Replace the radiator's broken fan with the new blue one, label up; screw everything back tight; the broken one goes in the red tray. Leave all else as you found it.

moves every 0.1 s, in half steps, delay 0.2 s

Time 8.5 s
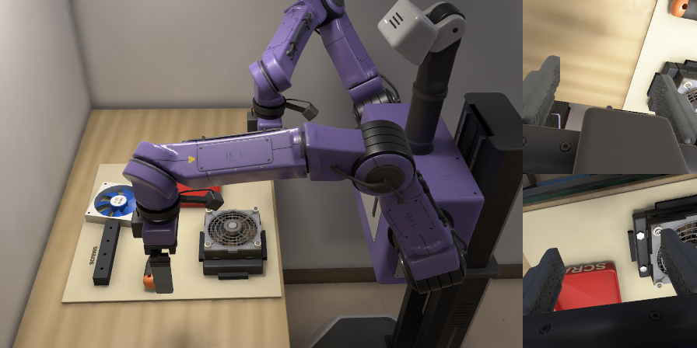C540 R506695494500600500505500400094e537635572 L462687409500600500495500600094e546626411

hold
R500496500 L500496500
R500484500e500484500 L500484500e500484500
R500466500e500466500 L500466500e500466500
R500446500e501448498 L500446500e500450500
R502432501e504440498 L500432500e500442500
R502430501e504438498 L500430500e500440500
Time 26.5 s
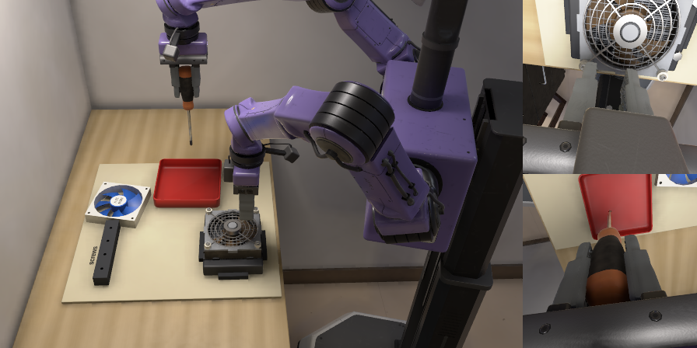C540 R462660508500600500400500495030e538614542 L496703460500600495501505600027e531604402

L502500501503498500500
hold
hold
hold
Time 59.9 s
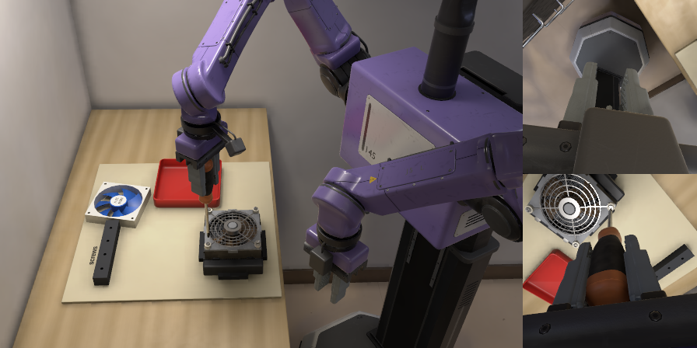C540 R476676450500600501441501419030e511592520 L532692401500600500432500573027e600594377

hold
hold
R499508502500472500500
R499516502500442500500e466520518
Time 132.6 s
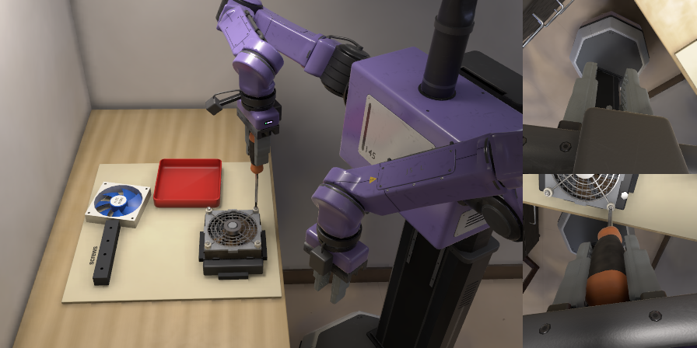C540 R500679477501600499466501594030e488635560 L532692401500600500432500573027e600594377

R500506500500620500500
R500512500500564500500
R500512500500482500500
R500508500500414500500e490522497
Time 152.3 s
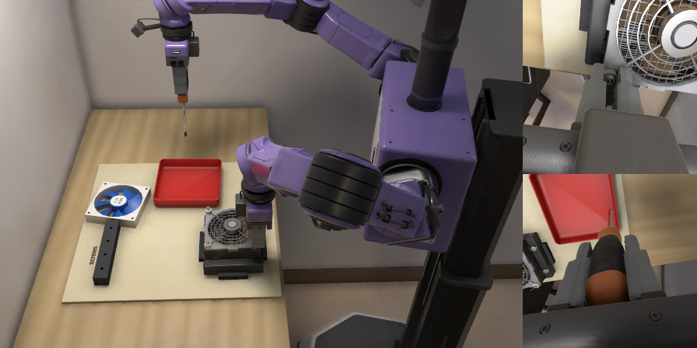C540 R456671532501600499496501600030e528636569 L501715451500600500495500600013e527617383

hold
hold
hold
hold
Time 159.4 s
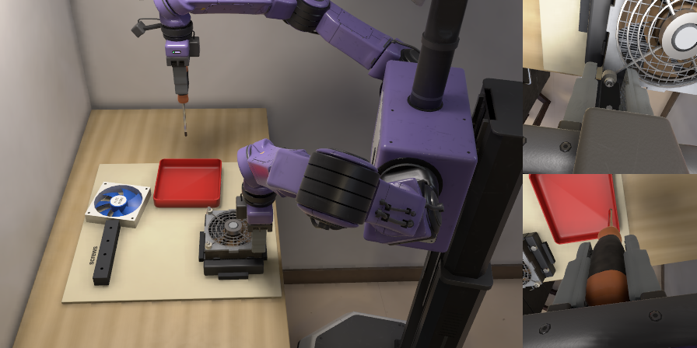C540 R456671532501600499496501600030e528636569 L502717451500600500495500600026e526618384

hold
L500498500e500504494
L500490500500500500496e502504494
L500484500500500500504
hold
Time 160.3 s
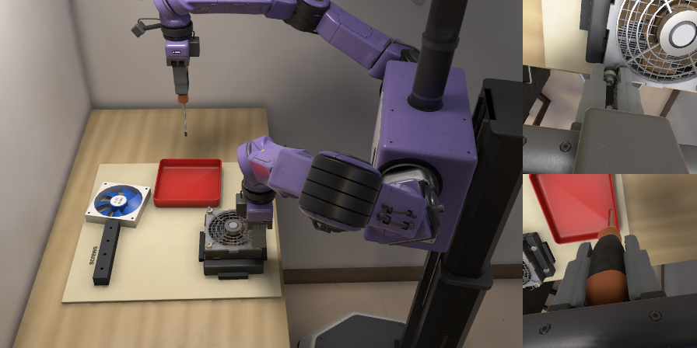C540 R456671532501600499496501600030e528636569 L502715451500600500495500600013e527618383

hold
L503482500
L502464501
L502448501e526492485
L500440500e524502478
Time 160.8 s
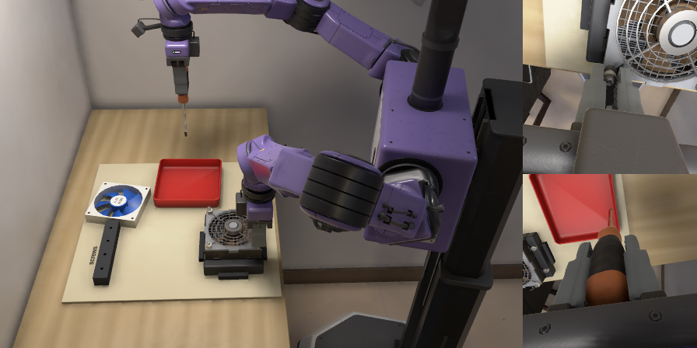C540 R456671532501600499496501600030e528636569 L502714451500600500495500600013e527618383

L492434501e512516471
L475432502e499526473
L437452507e474524496
L396476511e451518524
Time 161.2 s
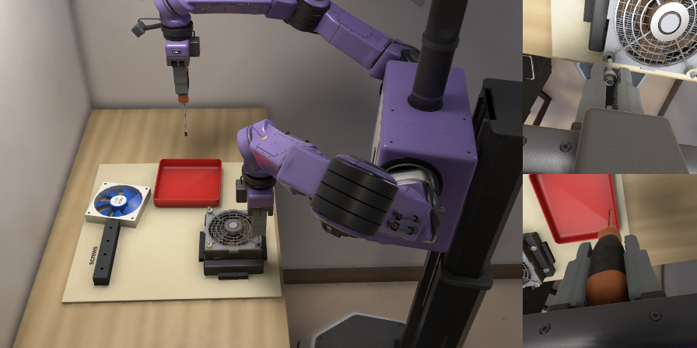C540 R456671532501600499496501600030e528636569 L501704451500600500495500600013e531618380

L365498517e436512548
L350508520e433506564
L344512520e432508571
L343512519e430516574
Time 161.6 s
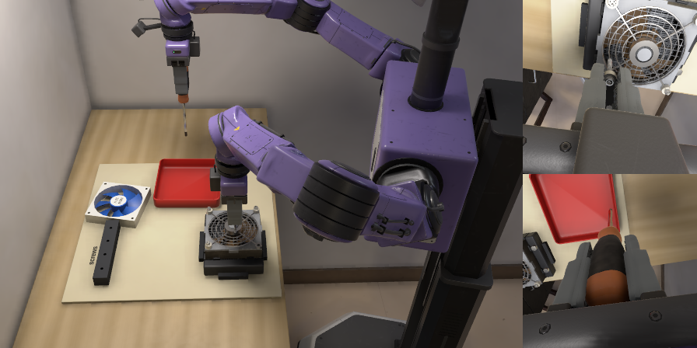C540 R456671532500600499496501600030e528636569 L487700453501600500495500600013e526621381

L343512519e428526575
L341514517e428536578
L341514517e430544582
L340514519e429554590
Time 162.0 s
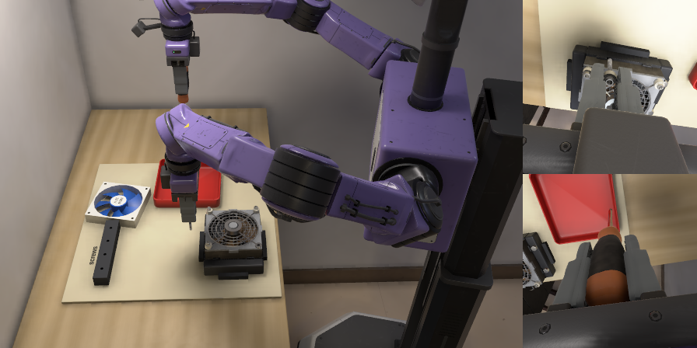C540 R456671532500600499496501600030e528636569 L463702456501600500495500600013e515623392

L341514520e432564599
L344516520e434580609
L355528519
L374542516
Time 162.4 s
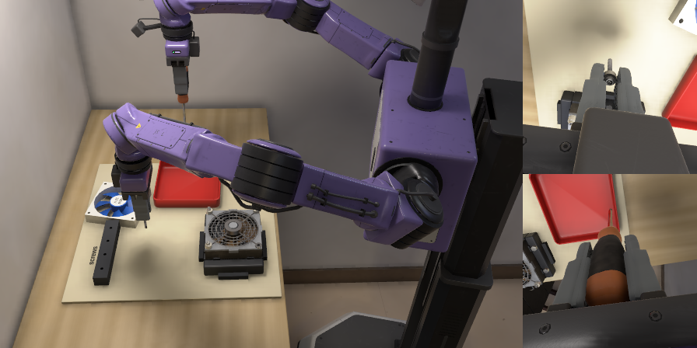C540 R456671532501600499496501600030e528636569 L439704459501600500495500600013e504630406

L412554512
L449558507
L479544503
hold
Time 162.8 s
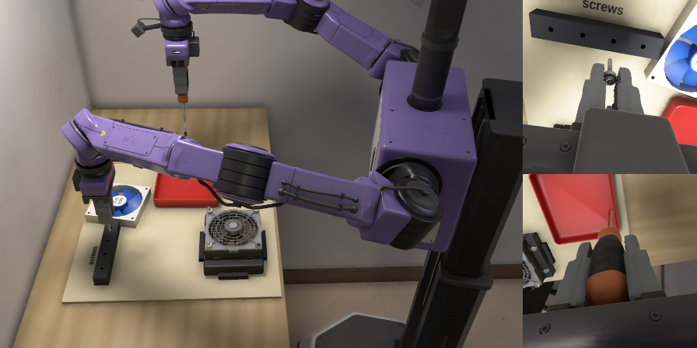C540 R456671532501600499496501600030e528636569 L420710461501600500495500600013e496645423

hold
hold
hold
hold
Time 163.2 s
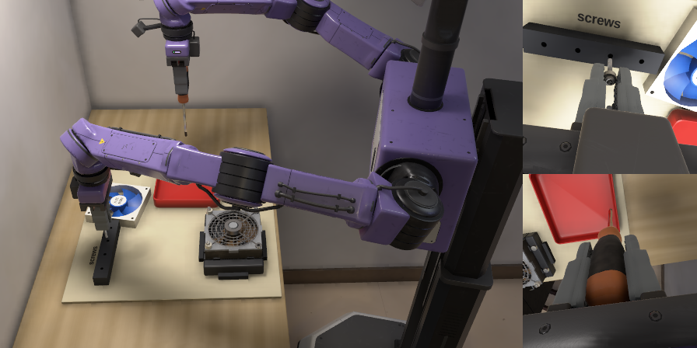C540 R456671532501600499496501600030e528636569 L419714461500600500495500600013e494649426

hold
L503510500
L503520500
L503530500
L501530498
L501522498
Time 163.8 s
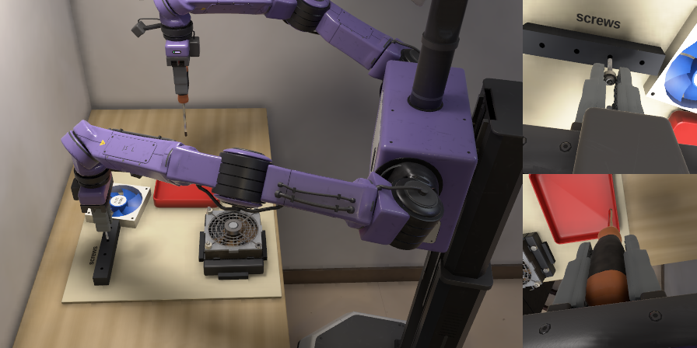C540 R456671532501600499496501600030e528636569 L419716461500600500495500600013e494650426

L500512500
hold
hold
hold
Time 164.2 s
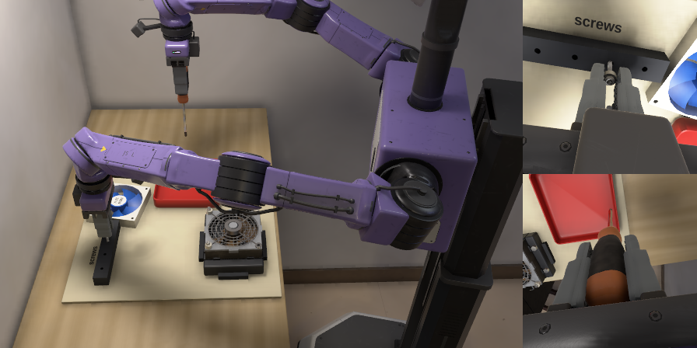C540 R456671532501600499496501600030e528636569 L419719461500600500495500600013e494651426

L500512500
L500526500
L500536500
L502538501500500500513
L502528501
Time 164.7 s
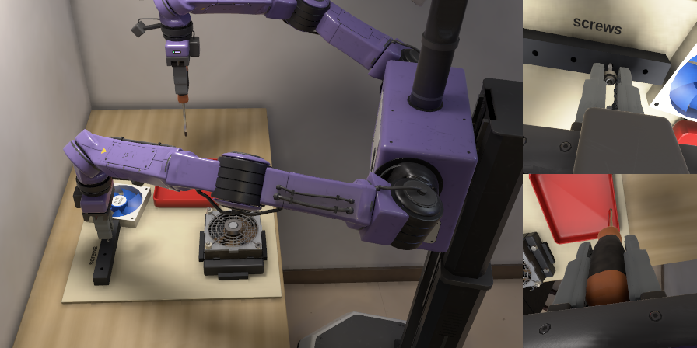C540 R456671532501600499496501600030e528636569 L419721461500600500495500600013e494652426

hold
hold
L500498500
L500480500
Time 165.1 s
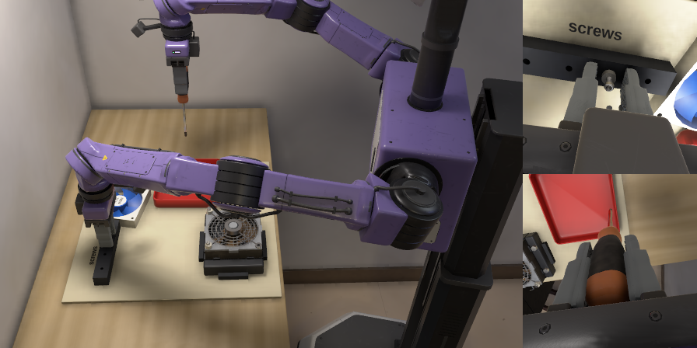C540 R456671532501600499496501600030e528636569 L419726461500600500495500600026e494654426

L503456500
L512420502e508456481
L526396504
L552390510
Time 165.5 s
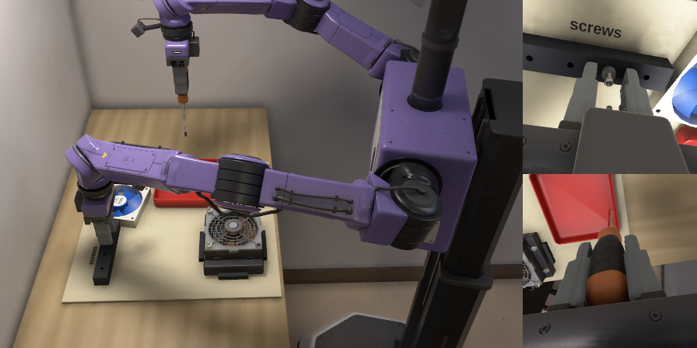C540 R456671532501600499496501600030e528636569 L419722461500600500495500600026e494653426

L579400515
L608432521
L630462526e546414427
L643486526e547428432
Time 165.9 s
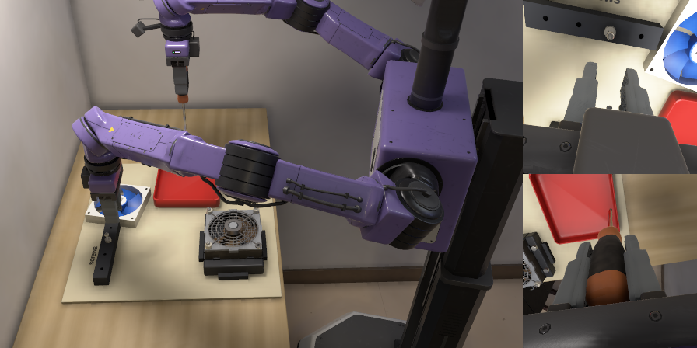C540 R456671532501600499496501600030e528636569 L427707463499600500495500600026e497641420

L649496529e548438441
L650500527e547444451
L651502529e546448461
L651502529e544452469
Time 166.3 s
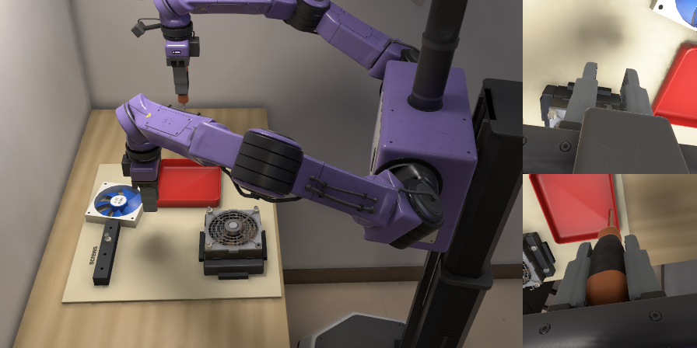C540 R456671532501600499496501600030e528636569 L447703467499600500495500600026e504629410

L650502530e542454478
L650502530e541456485
L649502529e541458492
L644502528e540460500
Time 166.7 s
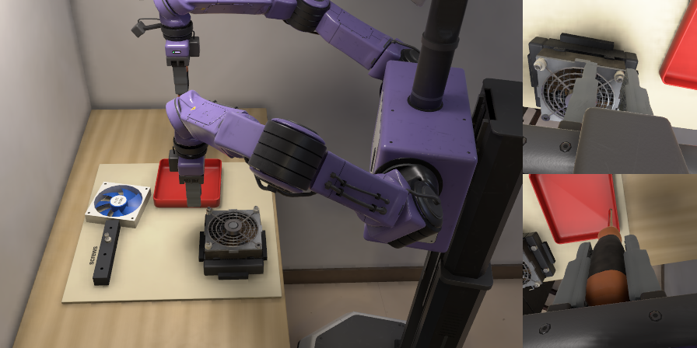C540 R456671532501600499496501600030e528636569 L470703471499600500495500600026e511621405

L636502526e536464504
L615500522e530470507
L588500517e523478507
L555502510
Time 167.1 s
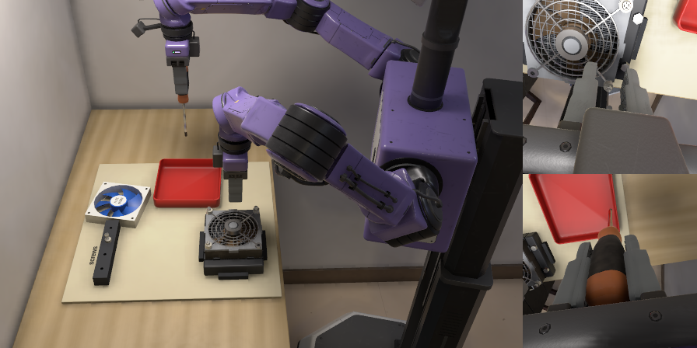C540 R456671532501600499496501600030e528636569 L491703476499600500495500600026e517614404

hold
hold
hold
hold
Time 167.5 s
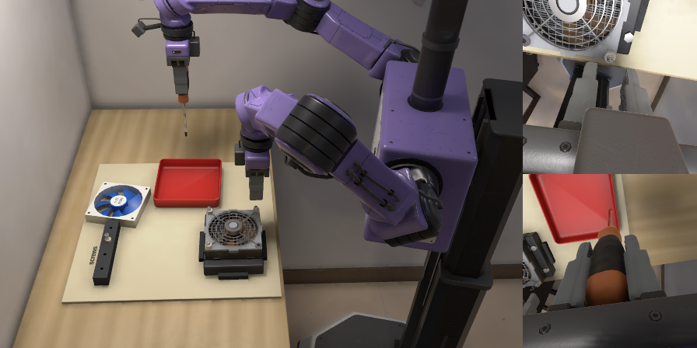C540 R456671532501600499496501600030e528636569 L500704477500600500495500600026e520611405

hold
L502516501
L502534501
L502552501
L502560501
L502558501e475516518
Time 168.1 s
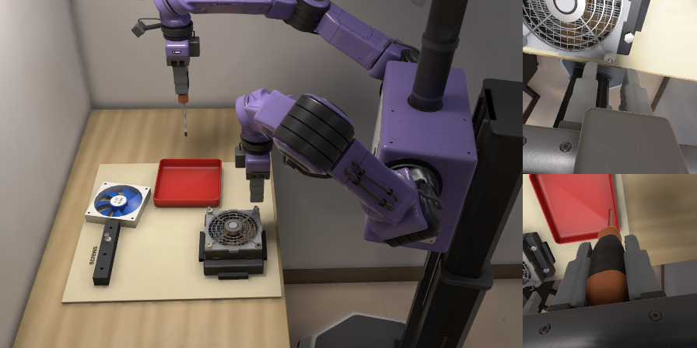C540 R456671532501600499496501600030e528636569 L500706477500600500495500600026e520612406

L500550500
L501534498
hold
hold
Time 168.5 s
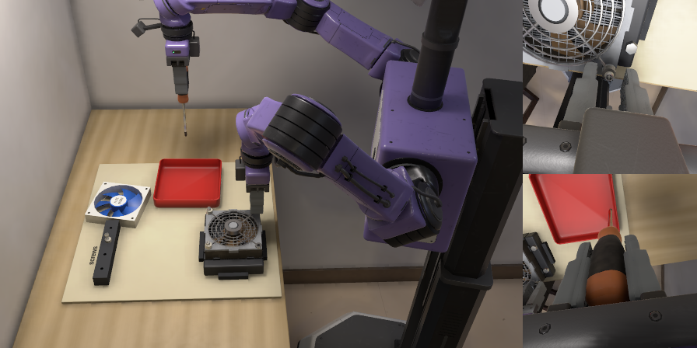C540 R456671532501600499496501600030e528636569 L500715478500600500495500600026e516614409

L500502500500500500483
hold
hold
hold
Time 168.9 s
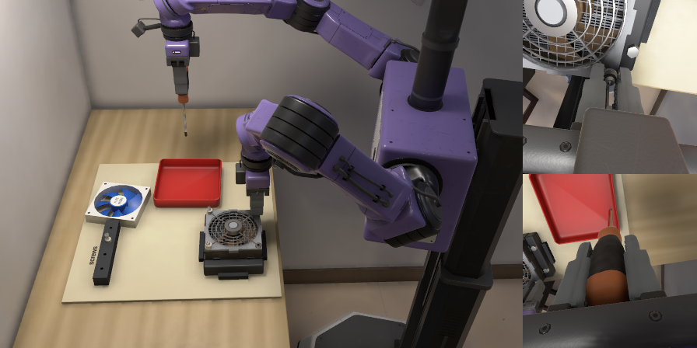C540 R456671532501600499496501600030e528636569 L500717477500600500495500600013e515615409

L500498500500500500496
L500492500502500501504
L500486500
L500484500
L502490501500500500500
hold
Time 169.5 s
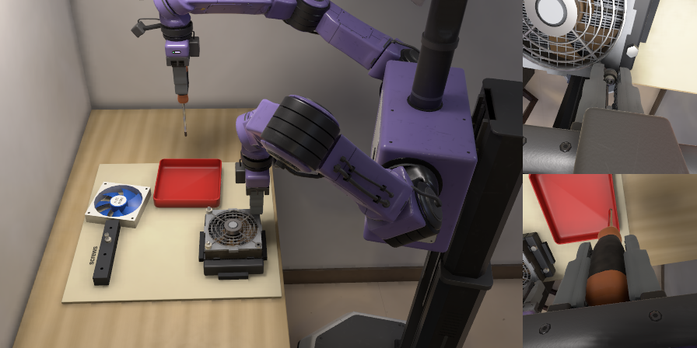C540 R456671532501600499496501600030e528636569 L500716477500600500495500600013e515614409

L502498501
hold
hold
hold
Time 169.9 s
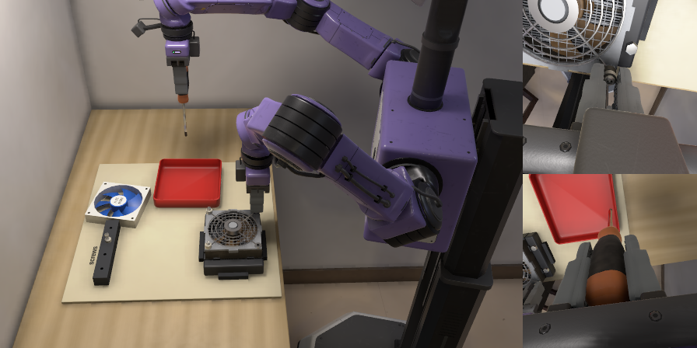C540 R456671532501600499496501600030e528636569 L500715478500600500495500600013e516614409

hold
L500496500
L500482500
L500464500
L500448500e518488481
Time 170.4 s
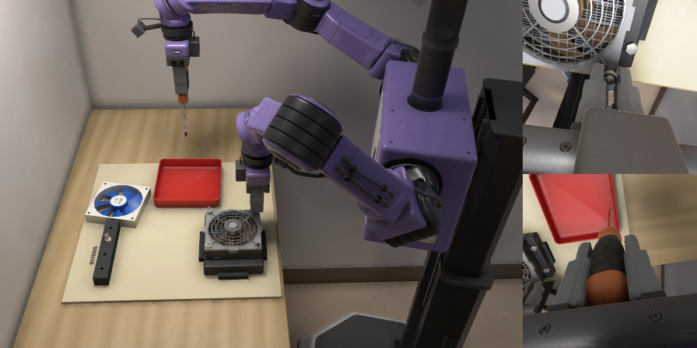C540 R456671532501600499496501600030e528636569 L500715478500600500495500600013e516614409

L498440499e521488478
L490434497e521490476
L474434491e519494474
L439452480e502508476
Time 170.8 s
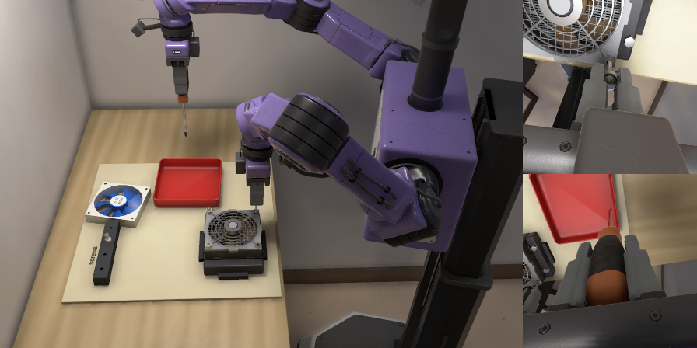C540 R456671532501600499496501600030e528636569 L500708478500600500495500600013e518612406

L399476467e484524476
L370498455e467536483
L353510451e461544488
L348514447e458546494
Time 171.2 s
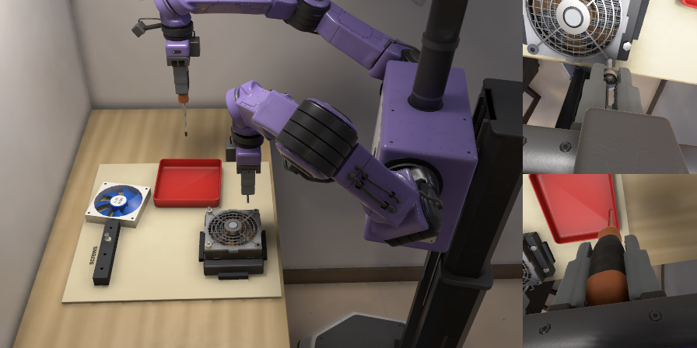C540 R456671532501600499496501600030e528636569 L493700475500600500495500600013e520613402

L348514447e456548499
L348512447e455548507
L347512449e455550517
L347514449e452554525
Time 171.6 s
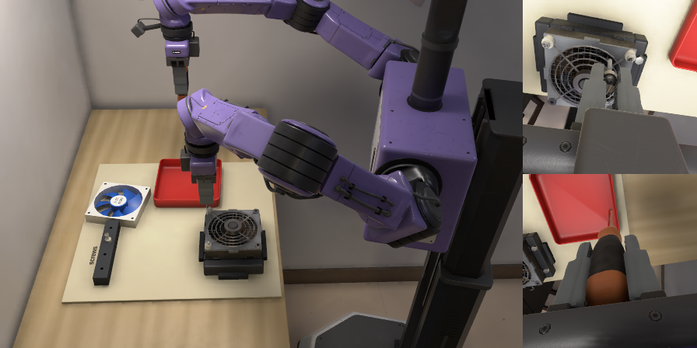C540 R456671532501600499496501600030e528636569 L471701468501600500495500600013e513619401

L347514449e450558534
L348514450e450564544
L350514451e448570555
L360526455e449580564
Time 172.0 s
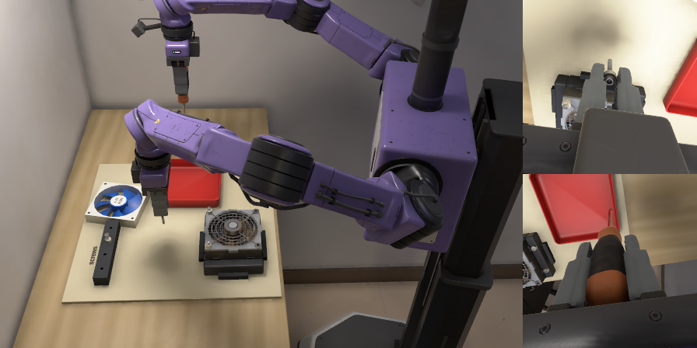C540 R456671532501600499496501600030e528636569 L448703460501600500495500600013e506628404

L378540462
L415554473
L452558486
L480544496
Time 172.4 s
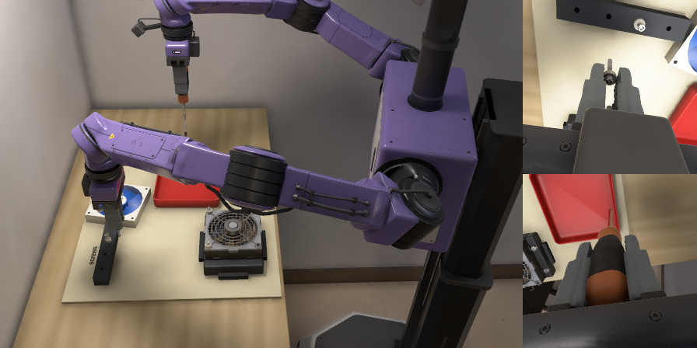C540 R456671532501600499496501600030e528636569 L426706453501600500495500600013e498639413

L494526500
L499510502
hold
hold
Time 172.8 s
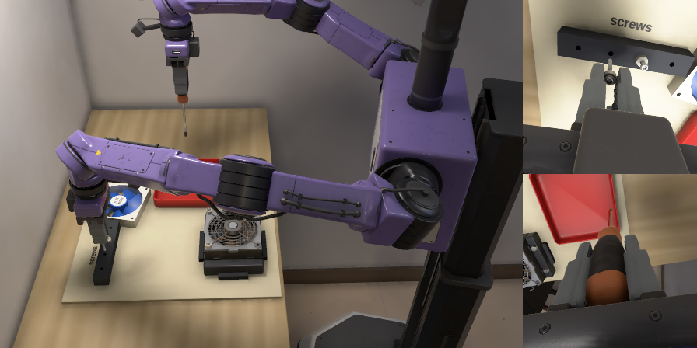C540 R456671532501600499496501600030e528636569 L420714451500600500495500600013e495646417

hold
hold
L500508500
L500520500
L500528500
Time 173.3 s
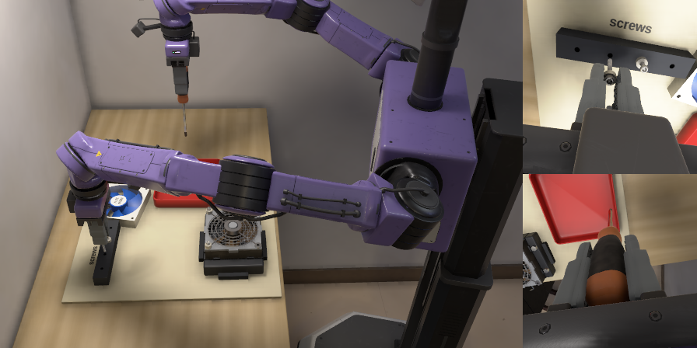C540 R456671532501600499496501600030e528636569 L420714451500600500495500600013e495646417

L500530500
L500522500
hold
hold
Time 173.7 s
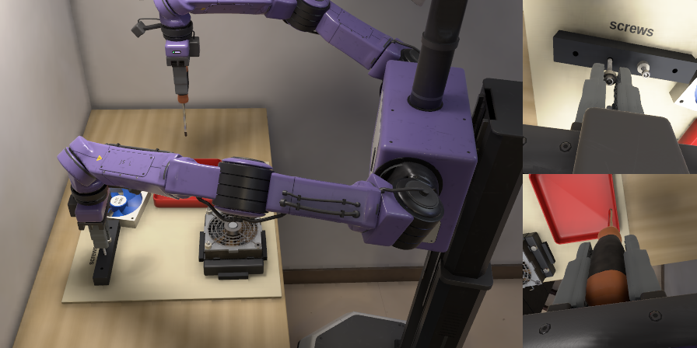C540 R456671532501600499496501600030e528636569 L420718451500600500495500600013e495647417

hold
hold
L500514500
L500526500
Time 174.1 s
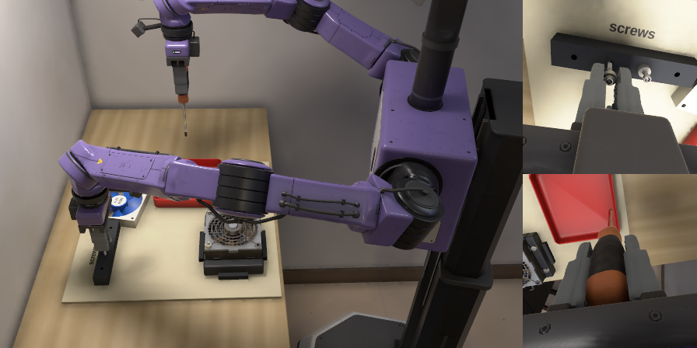C540 R456671532501600499496501600030e528636569 L420719451500600500495500600013e495648417

L502536501
L500536500500500500513
L500526500
hold
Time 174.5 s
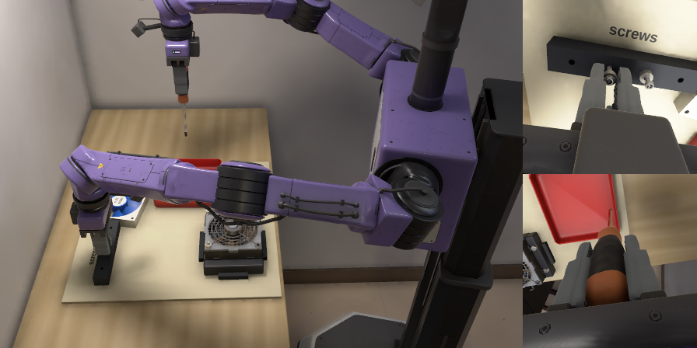C540 R456671532501600499496501600030e528636569 L420723451500600500495500600018e495649418

hold
L502498501
L502480501
L503456500
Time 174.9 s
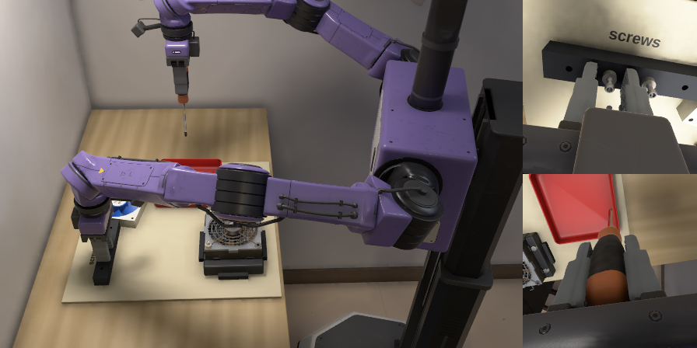C540 R456671532501600499496501600030e528636569 L420726451500600500495500600026e494651418

L510422503e512460486
L523396509e518444479
L549390523e527426468
L574400534e535418462
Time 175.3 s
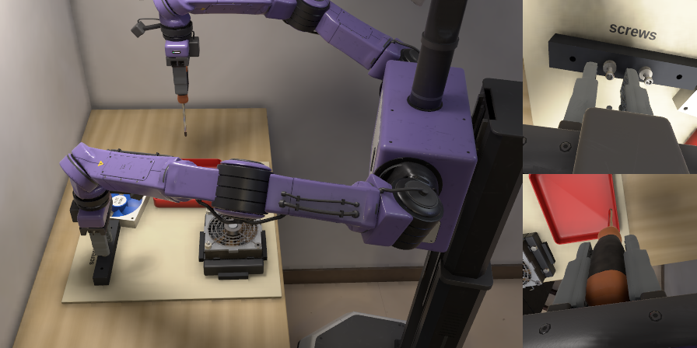C540 R456671532501600499496501600030e528636569 L420719451500600500495500600026e495648417

L600432546e540418456
L619462554e542426457
L631486559e541436464
L636496560498500499500e540444471
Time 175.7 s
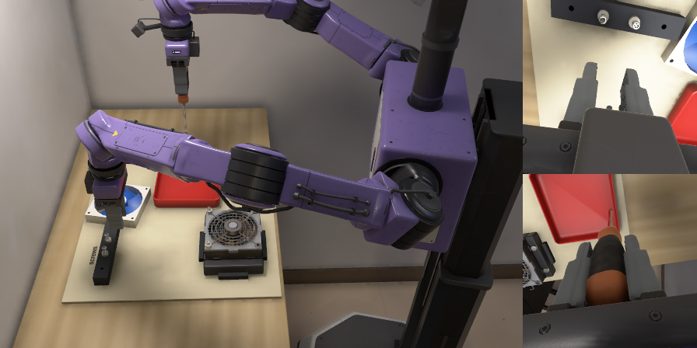C540 R456671532501600499496501600030e528636569 L431705456499600500495500600026e499637412

L637500561
L637500561
L636502560
L628502556e530460502
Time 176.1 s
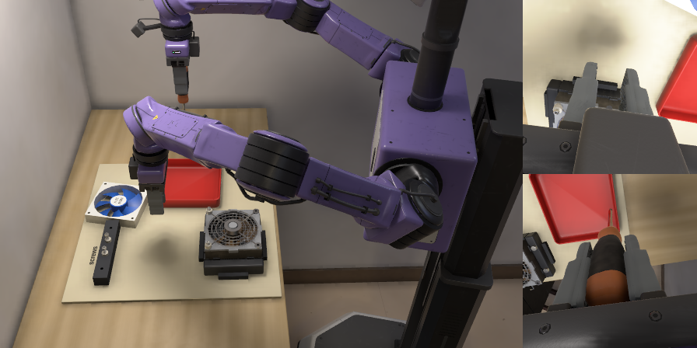C540 R456671532501600499496501600030e528636569 L451703466499600500495500600026e506627407

L607502546e523470504
L582502536
L550502521
L527502512
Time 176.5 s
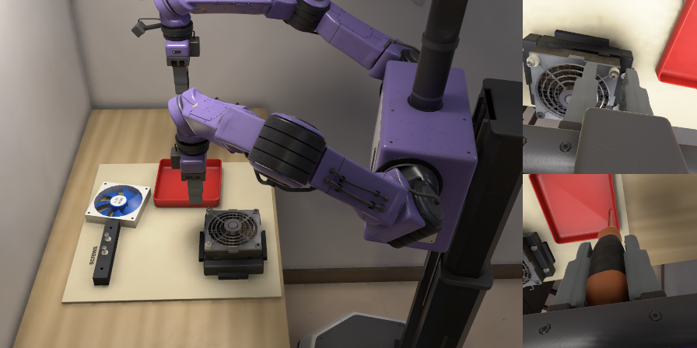C540 R456671532501600499496501600030e528636569 L469703474499600499495500600026e511620407

hold
hold
hold
hold
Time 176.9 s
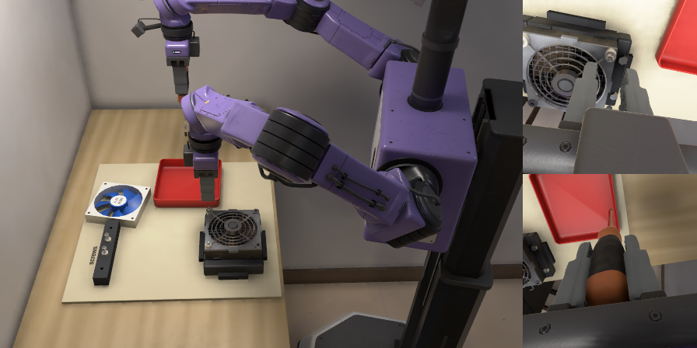C540 R456671532501600499496501600030e528636569 L474704476500600500495500600026e512618408

L500516500
L500534500
L501554498
L501562498
L500560500e479522506
L500550500
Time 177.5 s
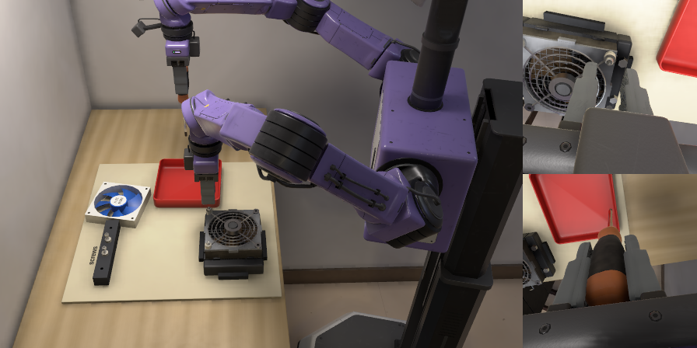C540 R456671532501600499496501600030e528636569 L474707476500600500495500600026e511619408

L500534500
hold
hold
L502500501502500501483
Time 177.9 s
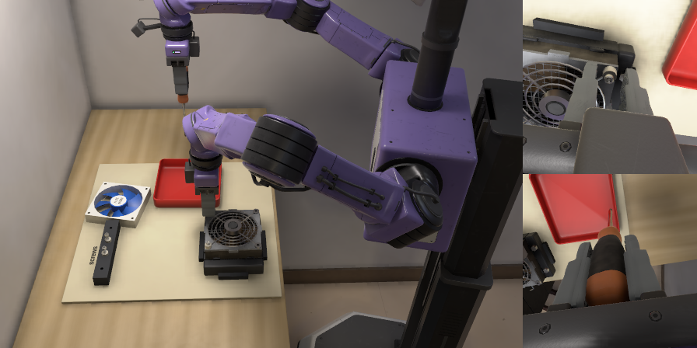C540 R456671532501600499496501600030e528636569 L474716476500600500495500600026e508623410

hold
hold
hold
hold
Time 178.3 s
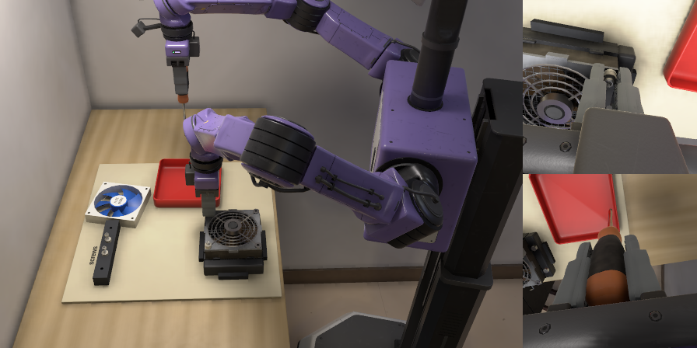C540 R456671532501600499496501600030e528636569 L474717476500600500495500600013e508623410

L501492498500500500496
L501486498500500500504
L501484498
L500490500
hold
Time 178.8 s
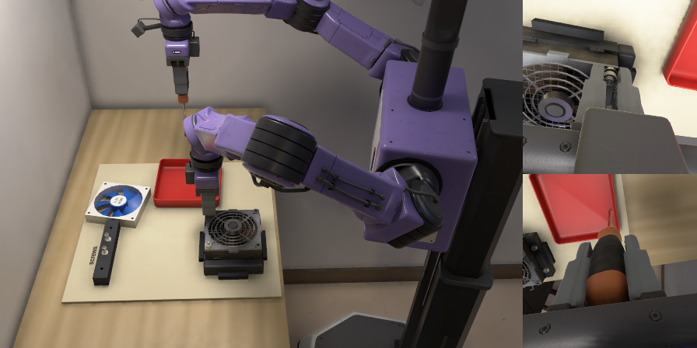C540 R456671532501600499496501600030e528636569 L474716476499600500495500600013e508622409

hold
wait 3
L500484500
L500466500
L500450500
